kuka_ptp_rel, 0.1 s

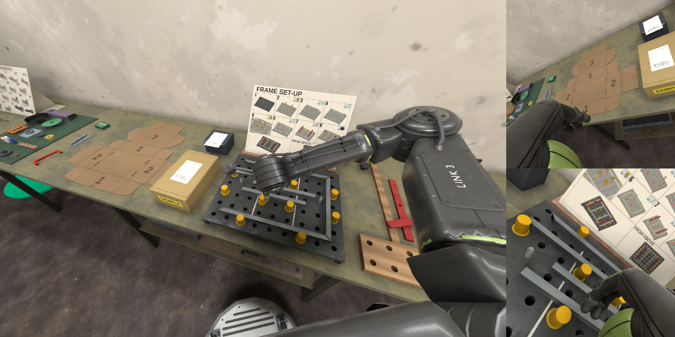R joints 97 33 -108 124 57 -93 120, 428 -124 933, -3 -1 -100, 90 -44 -3, 25, tips 15 27 124, 24 66 125, 6 67 125, -10 40 65, -22 39 60. L joints 74 108 -34 121 104 -86 20, 302 431 1179, 0 0 -100, -100 0 0, 96, tips 15 12 123, 21 -106 124, 4 -106 125, -13 -107 122, -28 -104 102. Torso joints 419. Base. Head -10 45. Camera 101 -12 1391, 70 -13 -71, -18 -98 0

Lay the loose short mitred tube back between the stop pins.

R: PTP_REL {A1 -0.55, A2 -0.41, A3 0.39, A4 -4.51, A5 -0.56, A6 1.92, A7 -3.36}
R: GRIP(25.1)
L: PTP_REL {A1 0.01, A2 0.07, A3 -0.12, A4 0.02, A5 0.00, A6 0.11, A7 -0.04}
